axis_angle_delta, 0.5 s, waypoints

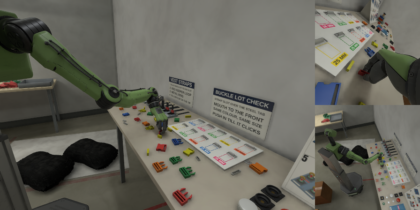R 397 -571 18, -1 -1 -100, -66 -75 1, 5, tips 15 36 124, 24 54 126, 6 57 125, -10 40 61. Base. Camera -370 -767 439, 91 27 -32, 28 -96 1

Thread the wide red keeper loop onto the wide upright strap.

position: 0.3 0.0 3.5; rotation: -0.35 0.21 -0.91 0.6; gripper: 0.0; thumb: 0.2 1.5 -0.6; index: -0.2 -0.9 -0.3; middle: 0.0 -0.5 -0.3; ring: 0.0 0.1 -0.4
base: 0.0 0.0 0.0
